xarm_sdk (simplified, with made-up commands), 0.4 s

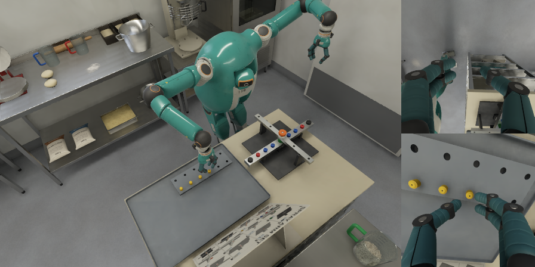R 360 -509 67, -2 3 -100, -13 99 4, 22, tips 0 -20 146, 12 19 147, -12 19 147. L 340 369 221, 1 0 -100, 99 -14 1, 40, tips 0 29 146, 12 -29 146, -12 -28 146. Base. Camera 892 -880 1099, -53 36 -76, 65 75 -10
right.set_servo_cartesian([360.3, -508.8, 67.2, 177.9, -0.6, -172.8])
right.set_gripper_position(147)
right.move_thumb(0.0, -20.1, 145.7)
right.move_index(11.5, 18.8, 146.6)
right.move_middle(-11.5, 18.7, 146.7)
left.set_servo_cartesian([340.3, 368.8, 220.6, 179.6, 0.1, 81.9])
left.set_gripper_position(270)
left.move_thumb(0.0, 28.9, 146.0)
left.move_index(11.5, -28.5, 146.5)
left.move_middle(-11.5, -28.2, 146.2)
base.move(0.0, 0.0, 0.0)

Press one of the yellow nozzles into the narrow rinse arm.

right.set_servo_cartesian([359.7, -507.4, 48.4, 178.0, -0.7, -172.5])
right.set_gripper_position(146)
right.move_thumb(0.0, -19.5, 145.8)
right.move_index(11.5, 18.0, 146.5)
right.move_middle(-11.5, 19.1, 146.8)
left.set_servo_cartesian([340.6, 368.7, 220.7, 179.6, 0.1, 81.9])
left.set_gripper_position(272)
left.move_thumb(0.0, 29.0, 146.0)
left.move_index(11.5, -29.0, 146.7)
left.move_middle(-11.5, -28.7, 146.9)
base.move(0.0, -0.2, 0.0)
